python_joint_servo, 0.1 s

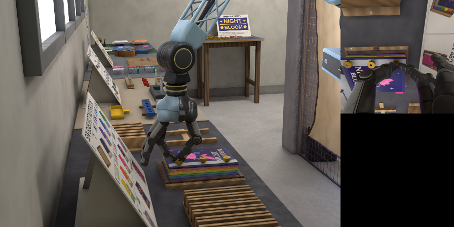R joints -32 52 2 91 -1 37 24, 674 403 88, 0 1 -100, 98 18 0, 0, tips 0 -13 173, 30 95 176, 0 10 175, -30 94 176. Torso joints 588. Camera 561 1594 526, 11 -96 -26, -99 -10 -2
arm.servo_j([-0.558, 0.902, 0.029, 1.584, -0.026, 0.651, 0.416])
arm.gripper.move(0.000)
arm.move_thumb(0.000, -0.013, 0.173)
arm.move_index(0.030, 0.095, 0.176)
arm.move_middle(0.000, 0.010, 0.175)
arm.move_ring(-0.030, 0.094, 0.176)
torso.move(0.588)

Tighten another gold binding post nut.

arm.servo_j([-0.644, 0.910, -0.093, 1.588, 0.130, 0.652, 0.805])
arm.move_thumb(0.000, 0.000, 0.167)
arm.move_index(0.030, 0.094, 0.176)
arm.move_middle(0.000, -0.015, 0.162)
arm.move_ring(-0.030, 0.095, 0.176)
